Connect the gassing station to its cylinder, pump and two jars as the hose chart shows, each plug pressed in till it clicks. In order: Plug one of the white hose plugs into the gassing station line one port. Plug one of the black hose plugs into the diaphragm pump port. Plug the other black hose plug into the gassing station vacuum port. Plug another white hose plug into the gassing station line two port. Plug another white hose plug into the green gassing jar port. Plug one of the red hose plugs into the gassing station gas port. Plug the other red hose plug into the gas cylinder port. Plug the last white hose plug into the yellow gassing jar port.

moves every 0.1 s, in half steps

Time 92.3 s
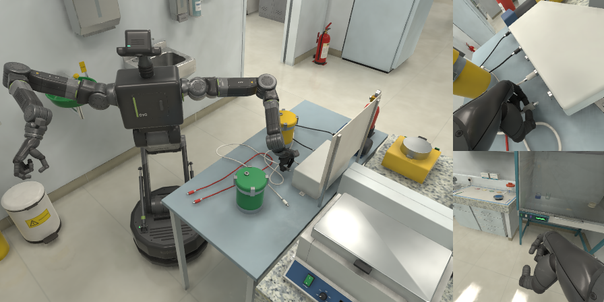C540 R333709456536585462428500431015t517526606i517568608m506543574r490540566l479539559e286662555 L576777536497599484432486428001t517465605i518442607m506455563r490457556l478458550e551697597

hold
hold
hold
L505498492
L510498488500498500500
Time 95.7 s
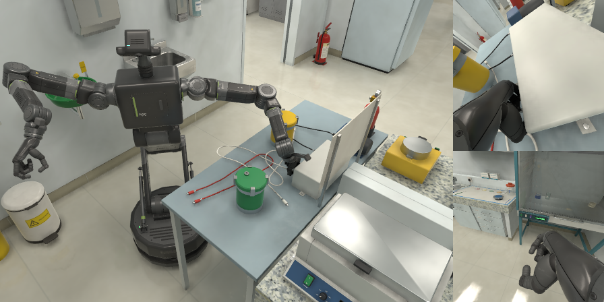C540 R332709457536585462428500431015t517526606i517568608m506543574r490540566l479539559e286662555 L584777529500599484446487417000t514464605i518442608m506455563r490457556l478458550e551706588

L507498485498490501500
L507498485498490501500
hold
L505498485500498500500
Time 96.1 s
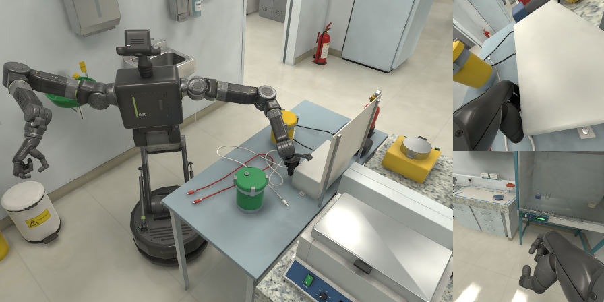C540 R332709457536585462428500431015t517526606i517568608m506543574r490540566l479539559e286662555 L584777528501599484451486414000t513464605i518441608m506455563r490457556l478458550e550707586

hold
hold
L503498490498508501500
L500498496499516503500
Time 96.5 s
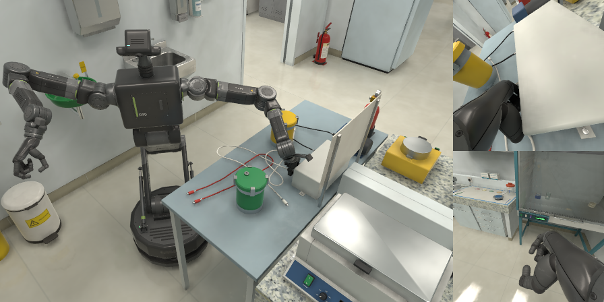C540 R332709457536585462428500431015t517526606i517568608m506543574r490540566l479539559e286662555 L584777528501599484450487414000t513464605i518441608m506455563r490457556l478458550e551707586

L500498500501518504500
L498498501501518502500
L498498501501512502500
Lt503486493i503515491
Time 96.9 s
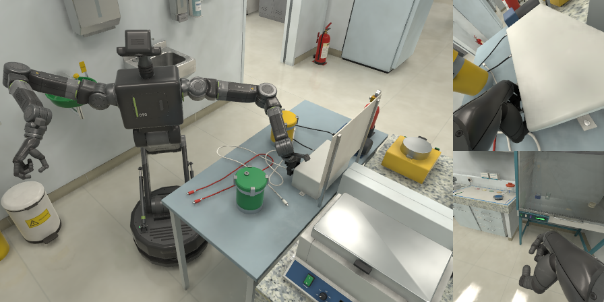C540 R332709456536585462428500431015t517526606i517568608m506543574r490540566l479539559e286662555 L583777529498599484441486421001t516464605i518442608m506455563r490457556l478458550e551704589

L500498496t500495497i501506497
L502498493t499500500i499500500
Lt500501500i500499500
L502500495t500502500i500499500
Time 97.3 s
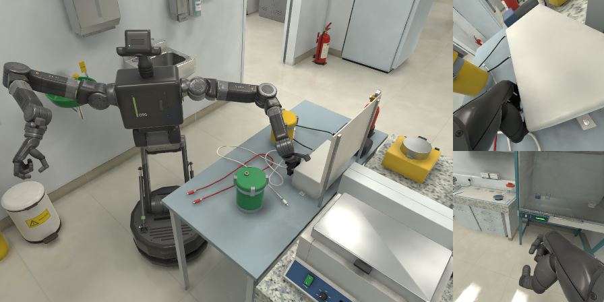C540 R332709457536585462428500431015t517526606i517568608m506543574r490540566l479539559e286662555 L583777529497599484441486421002t514465605i518439609m506455563r490457556l478458550e551705589

Lt500503500i500499499
Lt500506501i499495499m500500502r500501501l500501501
Lt502509502i499492499m500501506r500501502l501503503
Lt502506501r500502506l500501504
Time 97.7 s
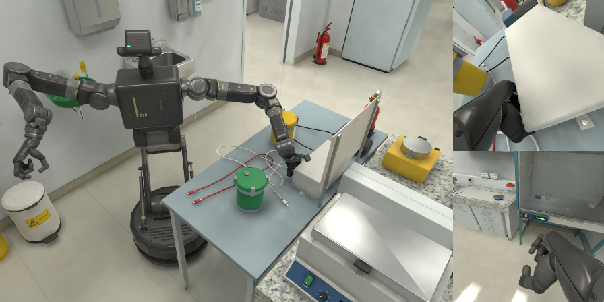C540 R333709456536585462428500431015t517526606i517568608m506543574r490540566l479539559e286662555 L584777528497599484441486421011t515472606i517434608m506456565r490458557l478459552e551705588

Li500497500m500500506r500501504l501502504
Lm500500506r500501507l501501505
L499494503t501500500i500501500r500501505
R497500499496496495500 L492476507r500501503l500499503
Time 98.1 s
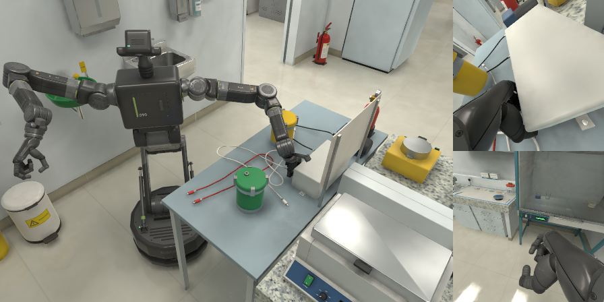C540 R333709456536585462428500431015t517526606i517568608m506543574r490540566l479539559e286662555 L584777528497599484441486421015t516474606i517431607m506456573r490459564l479461558e551705589

R497500497492492490500 L485454512m500500501r500500502l500500502
R494500496490488485500 L469428503499502498500r500500501
R493498494487486483500 L455414489499506498500
R495500493484482480500 L445416471495516498500
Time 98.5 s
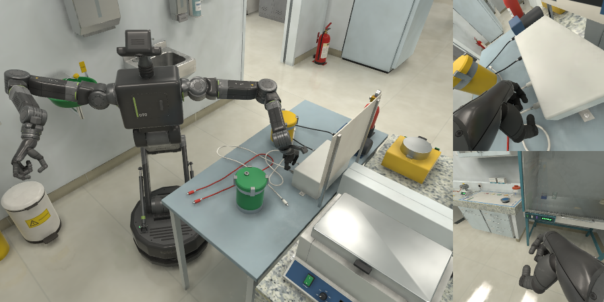C540 R332709456546579460433501426015t517526606i517568608m506543574r490540566l479539559e281673558 L578765529498599484439486422015t517474607i517432607m506457574r490460566l479461559e551700592

R498500490483480478500 L443424461490526495500
R501500491483480477500 L445430456489534493500
R497500492483482478500 L450436457489536493500
R498498494485486482500 L452442456487536494500
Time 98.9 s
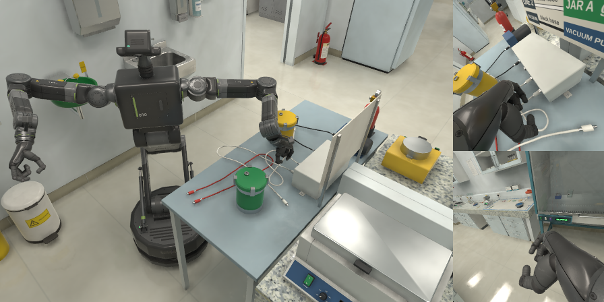C540 R333709454563566459444502417015t517526606i517568608m506543574r490540566l479539559e279677564 L567750521498597478424484437015t517474607i517432607m506457574r490460566l479461559e551698593

R498498494488488485500 L452444456487538494500
R498498494491490488500 L452446456486538492500
R496500495493492492500 L452446456486538492500
R497500499496496495500 L454448457485536493500
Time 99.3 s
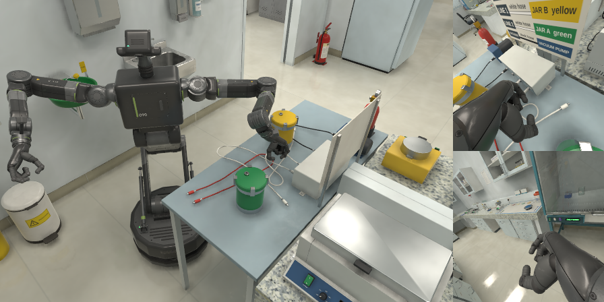C540 R333708453571557459451500413015t517526606i517568608m506543574r490540566l479539559e279676566 L558739512496595469409484461015t517474607i517432607m506457574r490460566l479461559e551697593

R499500498 L454448457485538495500
L454450457487538494500
L456450456487538494500
L456450456486538492500
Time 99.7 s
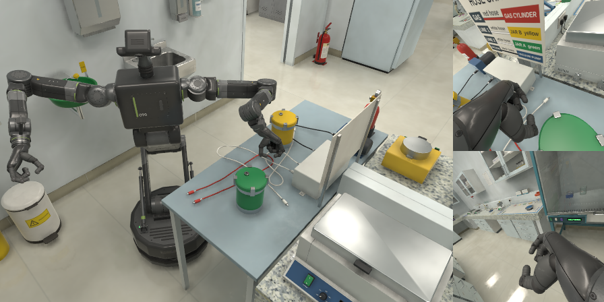C540 R333708453572556459451500413015t517526606i517568608m506543574r490540566l479539559e279676566 L548729503491592462402486487015t517474607i517432607m506457574r490460566l479461559e551698591

L456450456486538492500
L454452457486536492500e503496484
L457452458487536494500e499496485
R500498500 L459452460485536495500
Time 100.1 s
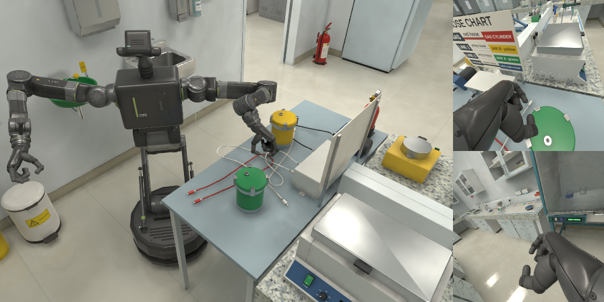C540 R333708453572556460451500413015t517526606i517568608m506543574r490540566l479539559e279676566 L539719494486589457401492514015t517474607i517432607m506457574r490460566l479461559e551698587

L459456460487538494500
L466462466487534494500
L473468472490528495500
L483480483490522497500
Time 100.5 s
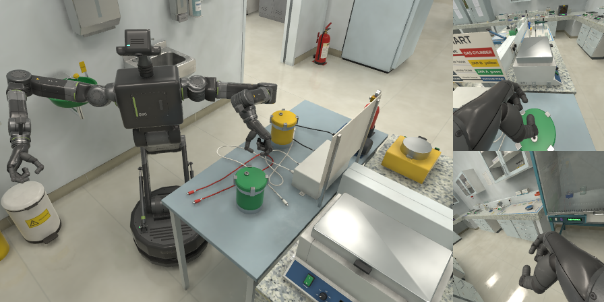C540 R333708453572556460451500413015t517526606i517568608m506543574r490540566l479539559e279676566 L532711487479586454407497537015t517474607i517432607m506457574r490460566l479461559e551698585

L491488488492516496500
L499494496
hold
L500498500500502500500
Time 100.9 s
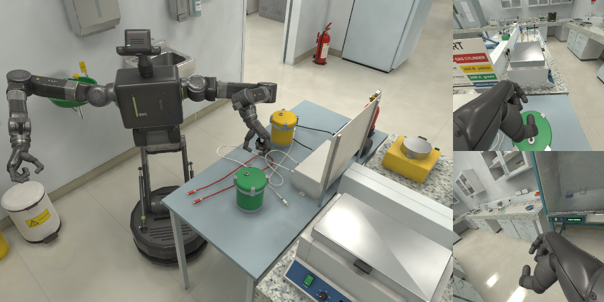C540 R333708453572556460451500413015t517526606i517568608m506543574r490540566l479539559e279676566 L531709486477585453410500544015t517474607i517432607m506457574r490460566l479461559e551698586

hold
hold
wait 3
L501502497
hold
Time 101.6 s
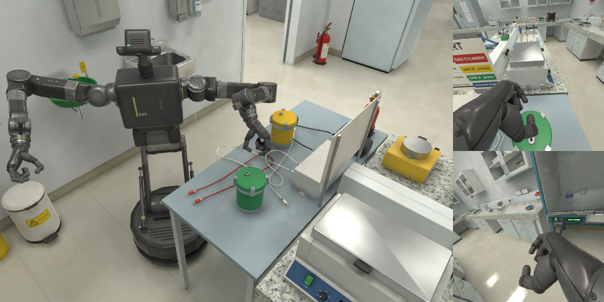C540 R333708453572556460451500413015t517526606i517568608m506543574r490540566l479539559e279676566 L531709486477585453410500545015t517474607i517432607m506457574r490460566l479461559e551698586

hold
hold
B500502502
B499506509
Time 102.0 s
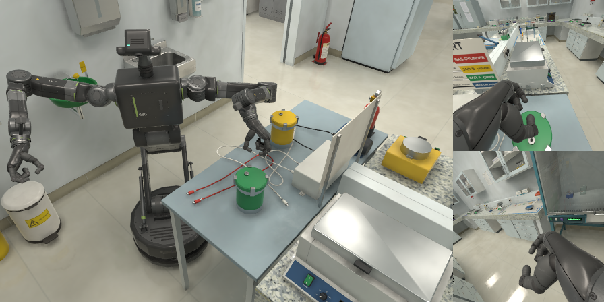C540 R333708453572556460451500413015t517526606i517568608m506543574r490540566l479539559e280676566 L531709486477585453410500544015t517474607i517432607m506457574r490460566l479461559e551698586

B497513520
B494521531
B492528541
B491535551
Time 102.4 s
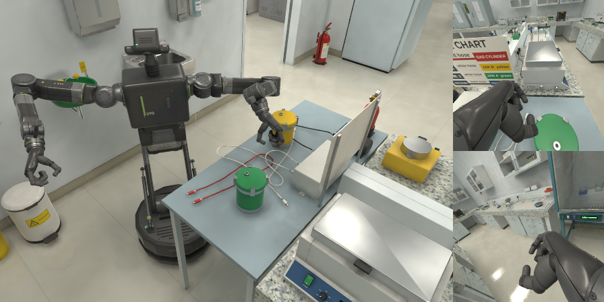C540 R355708450576556467460500408015t517526606i517568608m506543574r490540566l479539559e289676559 L549709501482585451407500536015t517474607i517432607m506457574r490460566l479461559e558698600

B489541560
B487546568
B485549574
B484552579
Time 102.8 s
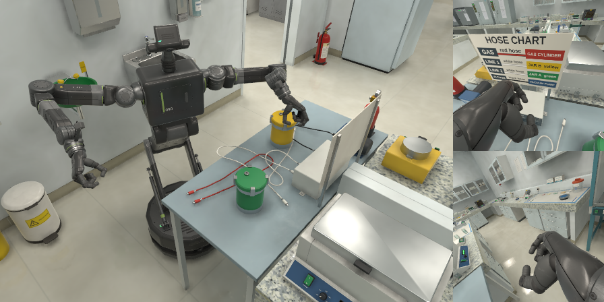C540 R400708450581556482479500402015t517526606i517568608m506543574r490540566l479539559e313676544 L581710538492585448401500517015t517474607i517432607m506457574r490460566l479461559e570698635

B483555582
B483557585
B483557586
B483557585
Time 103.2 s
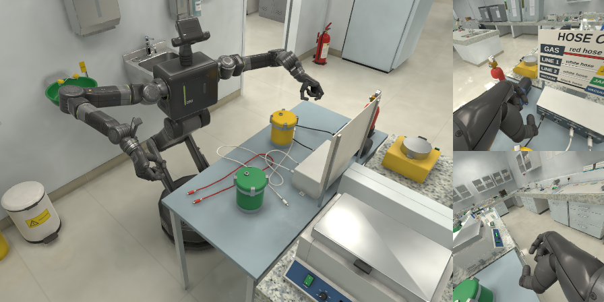C540 R455708462583556502503500400015t517526606i517568608m506543574r490540566l479539559e347676533 L609710591504585448400500492015t517474607i517432607m506457574r490460566l479461559e575698682

B483555582
B484552578
B486549573
B487545567
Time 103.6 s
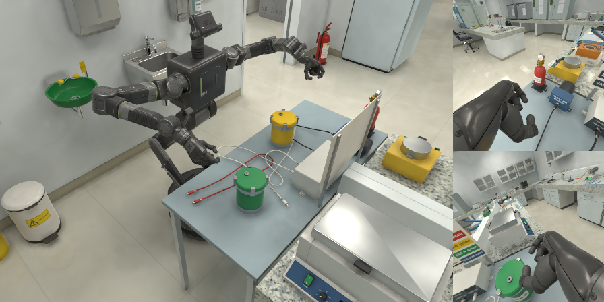C540 R501708485580556520524500403015t517526606i517568608m506543574r490540566l479539559e381676530 L623709644515585450404500471015t517474607i517432607m506457574r490460566l479461559e569698727

B489540560
B490534552
B493529542
B494522531
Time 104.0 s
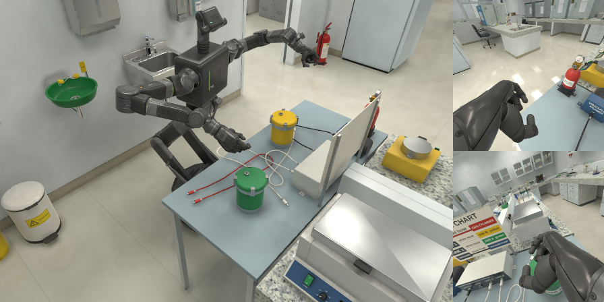C540 R527708504577556531538500407015t517526606i517568608m506543574r490540566l479539559e403676532 L625709679522585452409500458015t517474607i517432607m506457574r490460566l479461559e560698755

B497514521
B498506510
hold
hold
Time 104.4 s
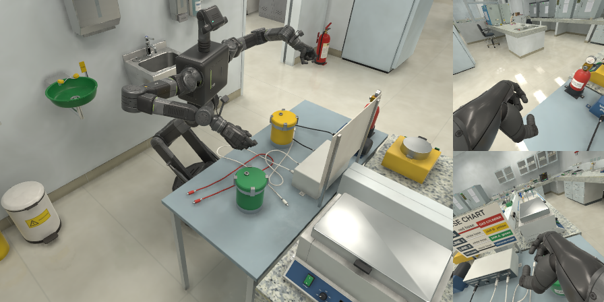C540 R531708508576556533540500408015t517526606i517568608m506543574r490540566l479539559e409676534 L625709685524585453410500455015t517474607i517432607m506457574r490460566l479461559e557698762

hold
hold
hold
R514510516
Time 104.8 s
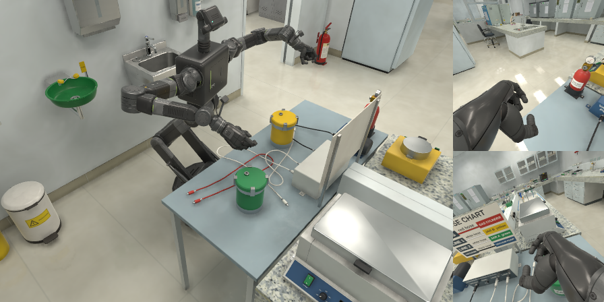C540 R531708508576556533540500408015t517526606i517568608m506543574r490540566l479539559e409676534 L625709685524585453410500455015t517474607i517432607m506457574r490460566l479461559e557698762

R526524531
R543542542501504502500
R552552543500512506500
R556560537499522509500
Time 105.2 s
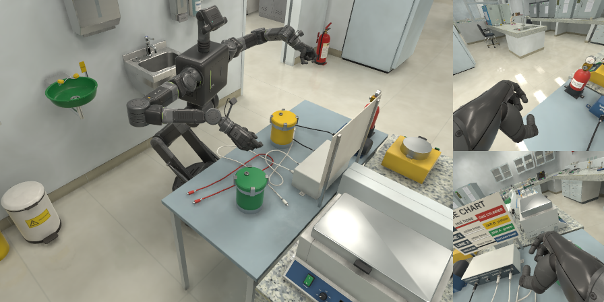C540 R540717516576558530535502406015t517526606i517568608m506543574r490540566l479539559e414688528 L625709685524585453411500455015t517474607i517432607m506457574r490460566l479461559e557698762

R555560527498530511500
R552560519499534513500
R547560512499536515500
R544558505500536517500
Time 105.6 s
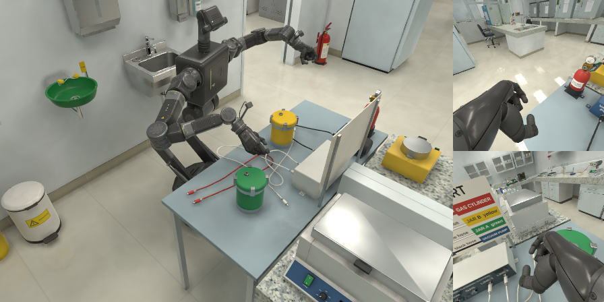C540 R549730519575565511512503401015t517526606i517568608m506543574r490540566l479539559e433715524 L625709685524585453411500455015t517474607i517432607m506457574r490460566l479461559e557698762

R542558499502536516500
R538558494502536516500
R535558491504534516500
R533556486504534516500e585532516
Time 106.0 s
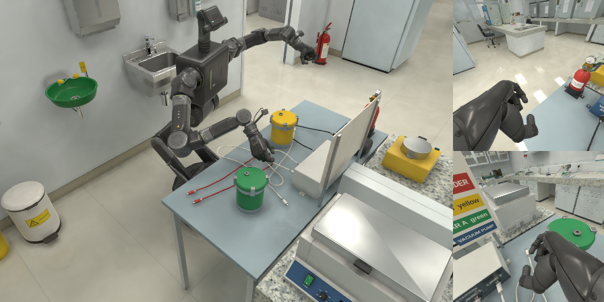C540 R557742517568573495488505401015t517526606i517568608m506543574r490540566l479539559e452729526 L625710685524585453411500455015t517474607i517432607m506457574r490460566l479461559e557698762

R532554482506536515500e578510510
R528552477506536515500e572492505
R526552473507536512500e567484503
R522550468507536512500e565480504
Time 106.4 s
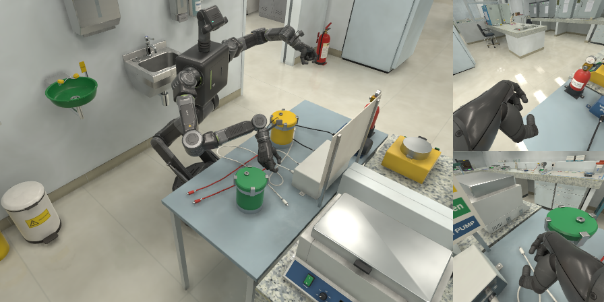C540 R563753512558580483463507407015t517526606i517568608m506543574r490540566l479539559e467729528 L625710685524585453411500455015t517474607i517432607m506457574r490460566l479461559e557698762

R521548465509536512500e564476506
R518546461509534514500e562474507
R514546458510534511500e561472509
R511544455510534511500e560472512
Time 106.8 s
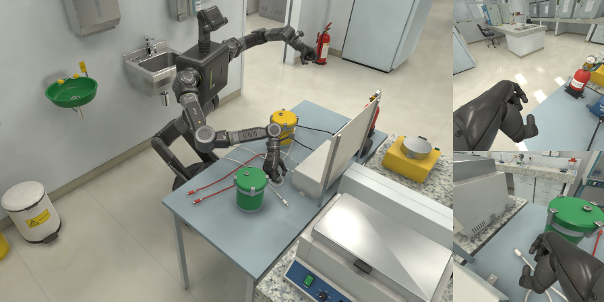C540 R566763504546585475441509420015t517526606i517568608m506543574r490540566l479539559e480724529 L625710685524585453411500455015t517474607i517432607m506457574r490460566l479461559e557698762

R509538456512534508500e557472515 L497496499
R505534462512530508500e550474515
R502530470508526505500e544480516
R499524479506518504500e531488514
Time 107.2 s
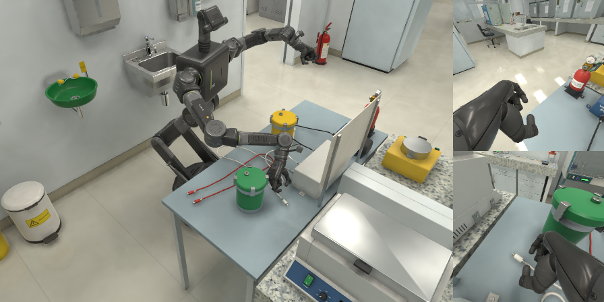C540 R567770496536589473425510434015t517526606i517568608m506543574r490540566l479539559e491719532 L625710685524585453411500455015t517474607i517432607m506457574r490460566l479461559e557698762

R496520489505512502500e521496509
R496512495503506501500e510498505
hold
hold
hold
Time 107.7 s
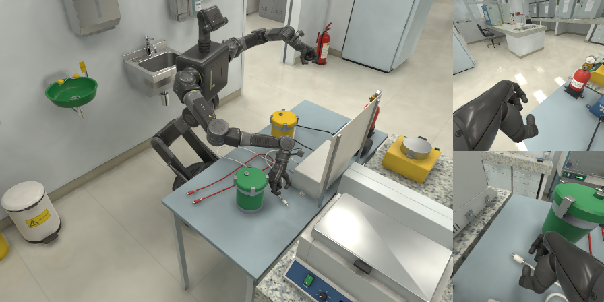C540 R567773495534590473423510437015t517526606i517568608m506543574r490540566l479539559e493718534 L625710685524585453410500455015t517474607i517432607m506457574r490460566l479461559e557698762

hold
hold
R495498498
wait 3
R497498499
hold
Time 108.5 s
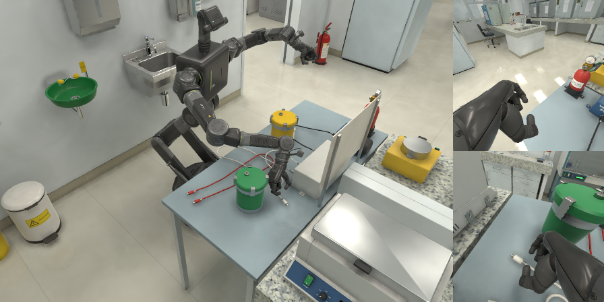C540 R567773495534590473423510437015t517526606i517568608m506543574r490540566l479539559e493718534 L625710685523585453410500455015t517474607i517432607m506457574r490460566l479461559e557698762

R499500498
R502508493
R503520486
R506532481
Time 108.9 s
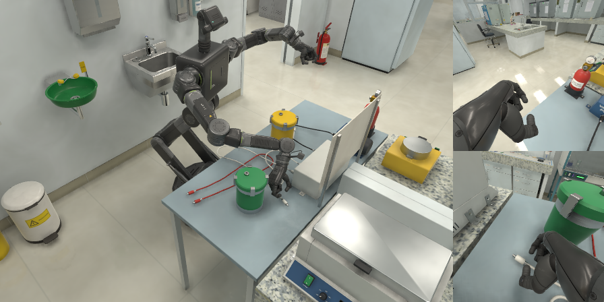C540 R568776493534590473423510437015t517526606i517568608m506543574r490540566l479539559e494719534 L625710685524585453410500455015t517474607i517432607m506457574r490460566l479461559e557698762

R507538478
R509536484
R504532488
R502524493
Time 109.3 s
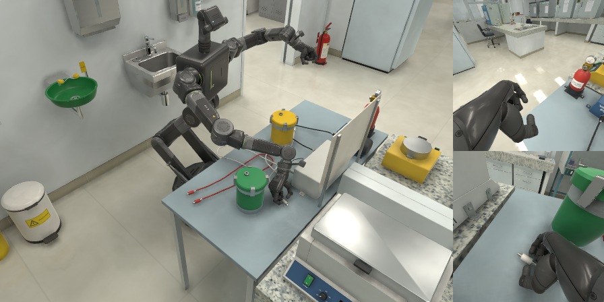C540 R569783490534590473423510437015t517526606i517568608m506543574r490540566l479539559e498721538 L625710685523585453410500455015t517474607i517432607m506457574r490460566l479461559e557698762

R499518496t500503500i500497500
R500510500t500505500i500495500
R497508499i501495500
Ri501495500
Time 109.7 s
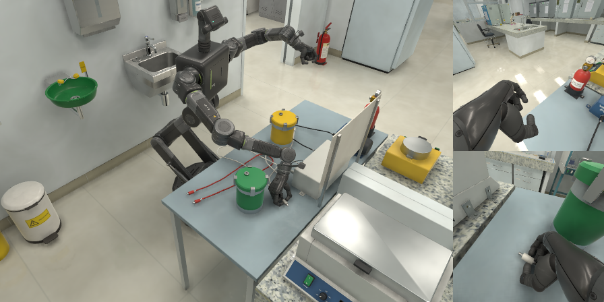C540 R569785489534590473423510437008t517531606i518563607m506543574r490540566l479539559e499722539 L625710685524585453410500455015t517474607i517432607m506457574r490460566l479461559e557698762

Ri500496500
Rt501502500i500496501
Rt501503500i500496501
Rt500502498i500498499
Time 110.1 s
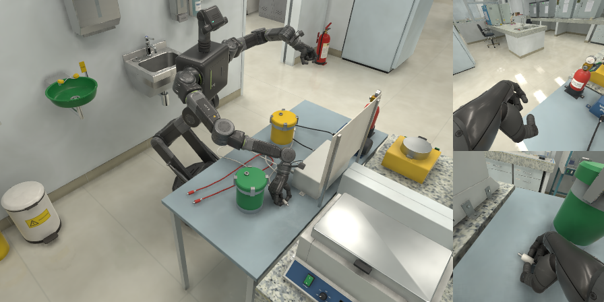C540 R569785489534590473423510437004t518532607i518559608m506543574r490540566l479539559e499722539 L625710685524585453410500455015t517474607i517432607m506457574r490460566l479461559e557698762

Rt501511494i502491495m500500498r500500498l500501498
Rt502518489i503484489m500500497r500500497l500500497
Rt503519489i504483489m500500497r500500497l501500497
Rt503520490i503481489m500500497r500500497l501501498
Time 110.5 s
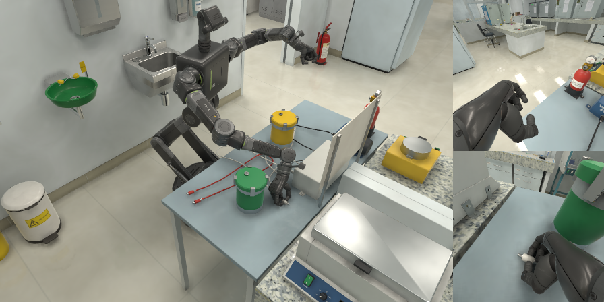C540 R569785490534590473423510437001t517535604i519558606m506543571r490540563l479539556e499722540 L625710685523585453410500455015t517474607i517432607m506457574r490460566l479461559e557698762

Rm500500497r500500497l501501498
Rt503519490m500500497l500500498
R497490503m500500497r500500497l500500498
R497466503
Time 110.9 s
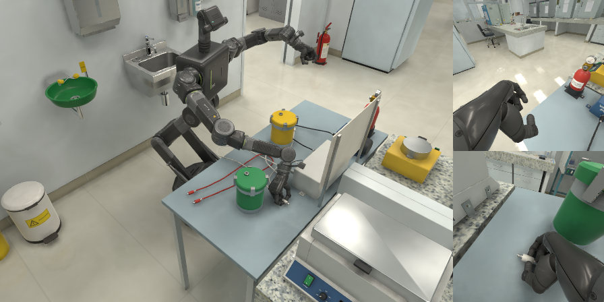C540 R569784490534590473423510437001t516535605i519557607m506543567r490540559l479540554e499722539 L625710685523585453410500455015t517474607i517432607m506457574r490460566l479461559e557698762

R495434508t504518490i504483488m500500497r500501497l500501498
R491408516t503513493i503486491m500500497l500501498
R487396524503504497500t502509496i502490494m500500497r500501498l500501498
R484394527507508495500t502511495i502488493m500501498r500501498e479450472
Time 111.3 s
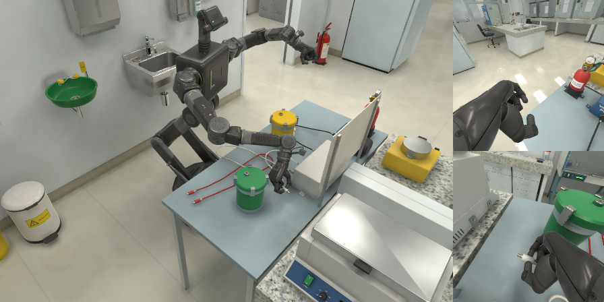C540 R568766494535590473422512439001t517534606i519558607m506544564r490541557l478541551e494716534 L625710685524585453410500455015t517474607i517432607m506457574r490460566l479461559e557698762

R483402528514514491500t502513493i503486491l500501499e480450475
R484414525520522486500t503516492i503484490m500501499r499502499
R483422523525526482500t504518490i502483488
R482428521525526482500t504519489i504481487
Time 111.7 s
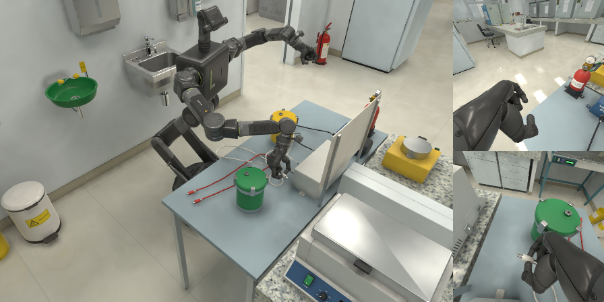C540 R565750499540589480416527453002t517535606i518557607m506545562r490543556l478542551e491708529 L625710685523585453410500455015t517474607i517432607m506457574r490460566l479461559e557698762

R482430520525526480500e482466485
R482436520525528480500e479456484
R480438516527528481500e473452484
R480442516527528481500e471452485
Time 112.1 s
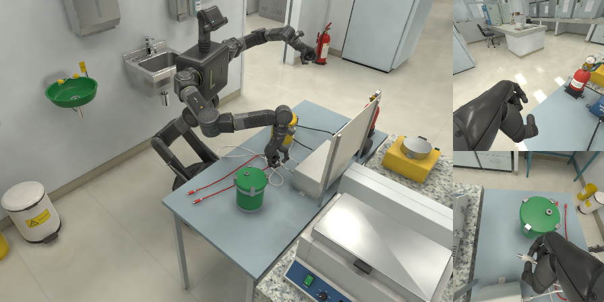C540 R562737503549586487414545476002t517535605i519557607m506545562r490543556l478542551e486700526 L625710685523585453410500455015t517474607i517432607m506457574r490460566l479461559e557698762

R480444514525526482500e467458487
R480448514525526482500e465458487
R478448515527526481500e464468488
R478450515527526480500e464480488
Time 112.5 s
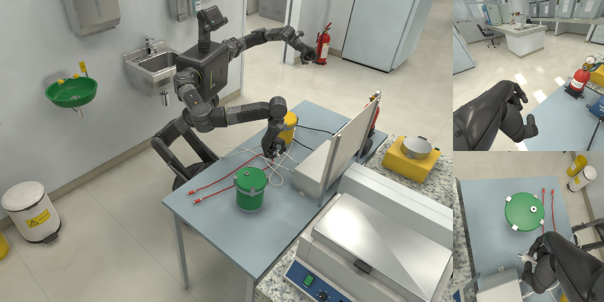C540 R559727506558581492419558500002t517535605i519557607m506545562r490543556l478542551e480692524 L625710685523585453410500455015t517474607i517432607m506457574r490460566l479461559e557698762

R477452513525526480500
R476454509525528482500t504517491i504483488
R474456510525526482500
R473460508527526480500t503512495i503487492m500501499r500501499
